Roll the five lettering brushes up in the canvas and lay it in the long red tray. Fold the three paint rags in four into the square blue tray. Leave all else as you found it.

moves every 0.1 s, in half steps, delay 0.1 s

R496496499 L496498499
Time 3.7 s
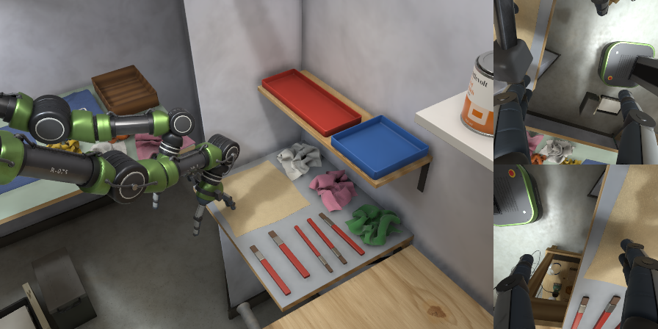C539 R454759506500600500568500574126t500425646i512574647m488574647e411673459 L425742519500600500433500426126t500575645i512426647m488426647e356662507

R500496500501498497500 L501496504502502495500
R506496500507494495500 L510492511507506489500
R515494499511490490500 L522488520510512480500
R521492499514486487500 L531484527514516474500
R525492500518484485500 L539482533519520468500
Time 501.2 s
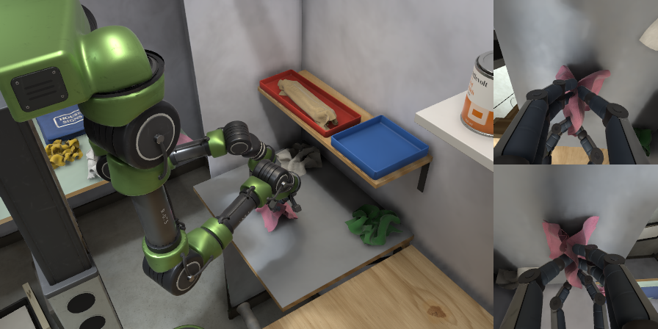C539 R504747508482593531414500449000t500490644i512503645m488504644e444700415 L494747525505600493586500551000t500509647i512494647m488494648e391699509

R502438493492502494500 L499440496491502493500
R502438493491502493500 L501438496493502492500
R502438493491502493500 L501438496493502492500
R502438493491504493500 L500438494493502492500
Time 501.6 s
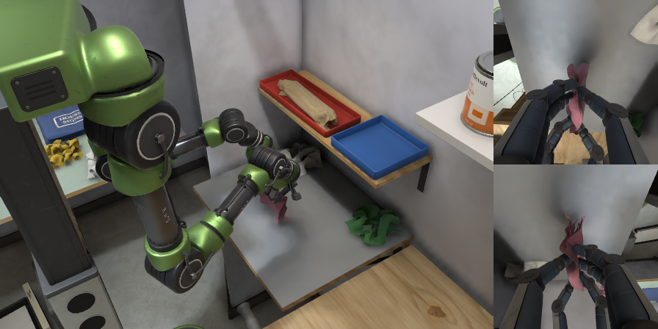C539 R505736507486596526413501450000t500490644i512503645m488504644e445699416 L495736524510599488586498550000t500509647i512494647m488494648e391699509

R502440493492504494500 L500442494493502492500
R502444493494504494500 L500446494494502494500
R502454493494502496500 L499454496494502494500
R500464494494502496500 L499464496
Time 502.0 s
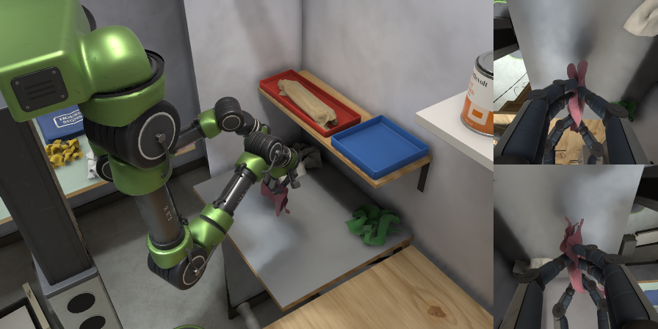C539 R505728506490597523412502452000t500490644i512503645m488504644e446699418 L495728523513598484587496550000t500509647i512494647m488494648e391699509

R499476496 L499478498
hold
hold
hold
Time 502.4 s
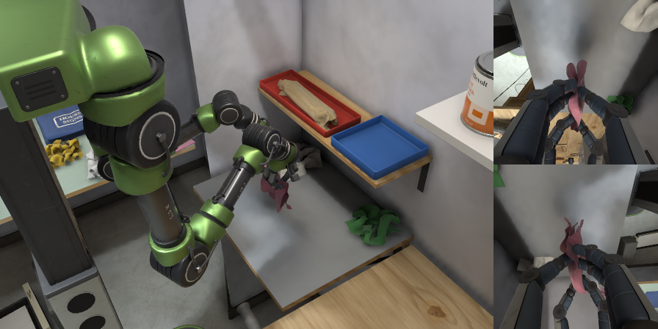C539 R505724506491597521412502453000t500490644i512503645m488504644e447699419 L495725523514597483587496549000t500509647i512494647m488494648e392699509

L497498499
hold
hold
hold
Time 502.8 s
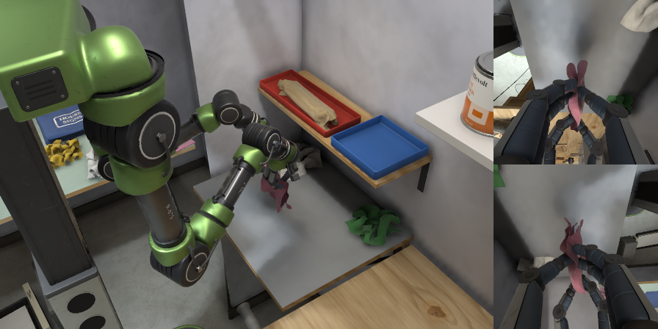C539 R505724506491597521412502453000t500490644i512503645m488504644e447699419 L495724523514597483587496549000t500509647i512494647m488494648e392699509

hold
hold
hold
R506486492501500497500 L504484492501500496500
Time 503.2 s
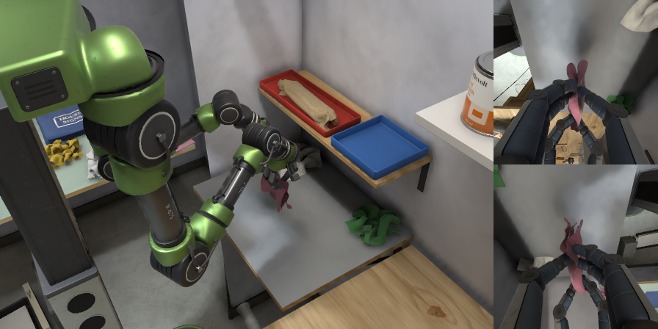C539 R505724506491597521412502453000t500490644i512503645m488504644e447699419 L495724523514597483587496549000t500509647i512494647m488494648e392699509

R512470485502502495500 L510468486502502493500
R519448476504504492500 L517448477503502490500
R523436469503506490500 L523434469505502490500
R526426465502506489500 L526426465504500488500
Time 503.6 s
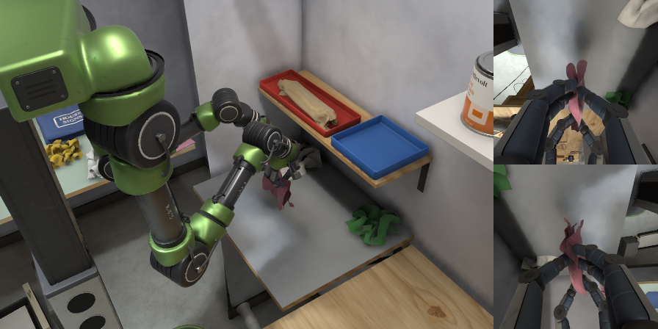C539 R508719504494597522412505454000t500490644i512503645m488504644e447699419 L497719521518597484587492549000t500509647i512494647m488494648e394699509

R527424463502506487500 L527422463504500488500
R528422465502506487500 L528422465504500488500
R528422465502506489500 L526422465504502488500
R528422465504506488500 L526422465504502488500
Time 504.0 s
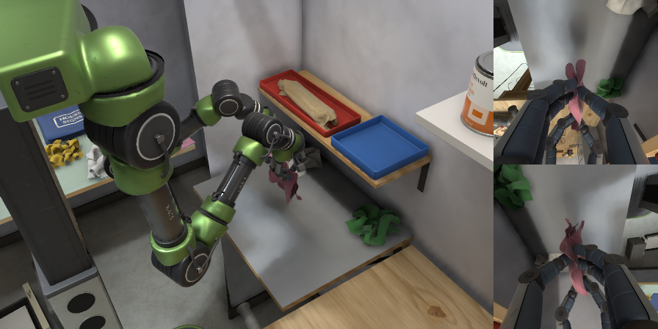C539 R513707498502597524411512457000t500490644i512503645m488504644e448699420 L502707516524596486586485548000t500509647i512494647m488494648e399699509

R528422465504506488500 L526422465504502486500
R528422465504506488500 L526420465505500485500
R526422465504506488500 L526420465505500485500
R527422467504506488500 L529420467506500487500
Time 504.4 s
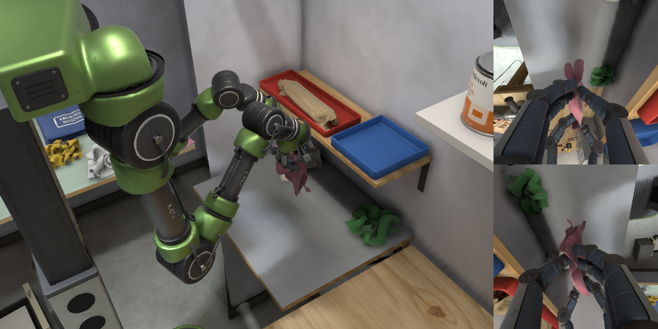C539 R518695493509596526410519460000t500490644i512503645m488504644e451699422 L507695510531594489585478547000t500509647i512494647m488494648e406697508

R527422467504506488500 L527422469504500488500
R529422469504506488500 L527422469504500488500
R529422469504506488500 L527422469506500487500
R529422469504504488500 L527420469506500487500
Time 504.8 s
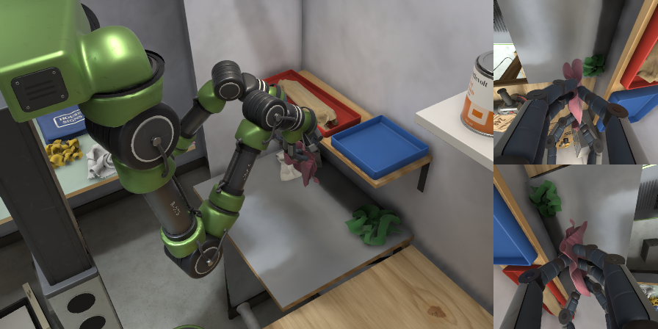C539 R523683488516595528410526464000t500490644i512503645m488504644e456698426 L512682505537592491584471546000t500509647i512494647m488494648e415695506

R527422469504504488500 L527420469506500487500
R530420470504506488500 L530422470506500487500
R532424472505506490500 L532424472506500487500
R543428477503506490500 L541428477505500490500
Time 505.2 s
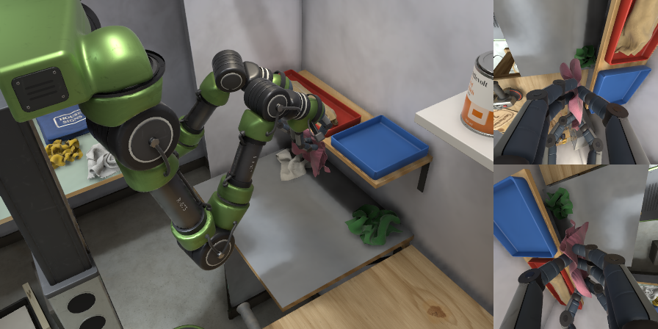C539 R528670483523593530411532467000t500490644i512503645m488504644e464696431 L517670500543590495581463545000t500509647i512494647m488494648e424691503

R552434484504504492500 L552434484503498490500
R563444493 L563442493
R572452500 L570452501
R576458505501500497500 L574458506501500497500
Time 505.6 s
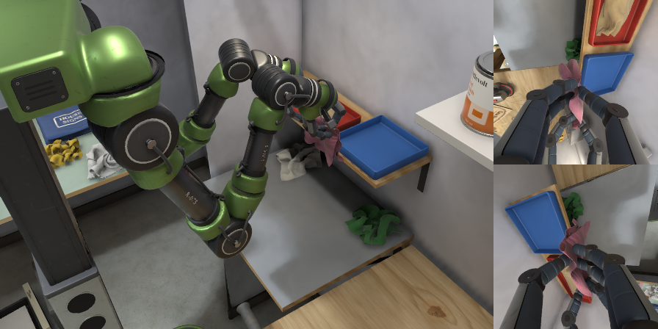C539 R537660480527591532412536469000t500490644i512503645m488504644e475691435 L526660498547588497579459545000t500509647i512494647m488494648e435685500

R577460507 L577460509501500497500
R577464509 L576464512
R577468513501500497500 L577468515
R579476519 L577476522501500496500
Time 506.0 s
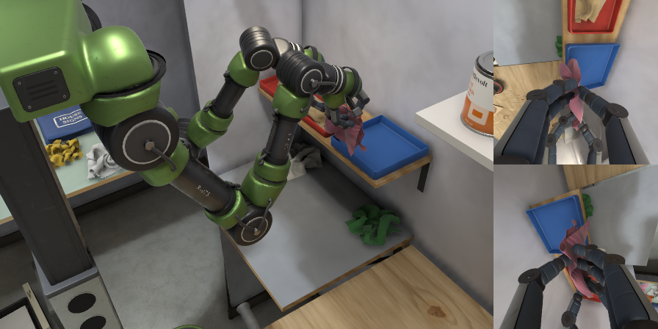C539 R550654482527591532412537469000t500490644i512503645m488504644e486685439 L539654499548588498579458545000t500509647i512494647m488494648e446678500

R579484527501502496500 L578486528
R578494534 L578496536
R576502537 L577502539
R575506539501500497500 L574506542501500497500
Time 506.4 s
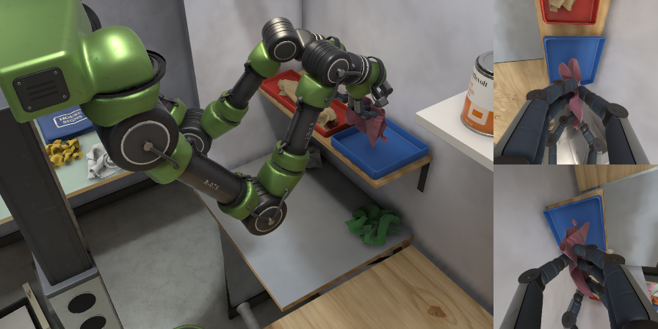C539 R563652486528590532412538470000t500490644i512503645m488504644e492680441 L553652503549587498579457545000t500509647i512494647m488494648e452672502

R573510540 L574510542
R571514541503500497500 L572516543501498497500
R570520541 L570522543501498496500
R564528539502502495500 L563530541
